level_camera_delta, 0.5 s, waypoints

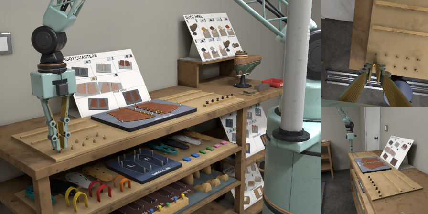R -346 427 1175, 0 100 0, 72 0 70, 13. Camera 477, -1 26 97, 100 2 0

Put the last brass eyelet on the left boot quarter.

R505470510500501500494
